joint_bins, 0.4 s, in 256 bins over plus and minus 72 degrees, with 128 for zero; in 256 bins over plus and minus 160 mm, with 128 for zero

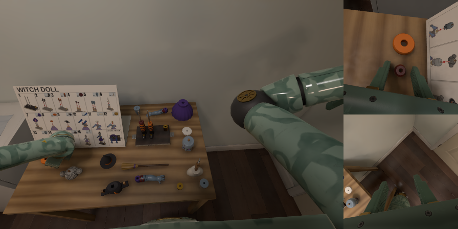R joints 69 -12 59 128 10 -162 -173, 354 -476 374, 28 -18 -94, -51 -86 1, 52. L joints 55 52 -99 78 59 -81 -22, 416 493 19, 10 57 -81, 99 -17 1, 42. Torso joints 390. Base. Head -3 52. Camera 124 -4 680, 61 -4 -79, -6 -100 0

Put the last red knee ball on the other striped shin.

128 128 128 128 128 128 128 121 128 127 127 127 128 129 128 5 128 128 128 128 128 128
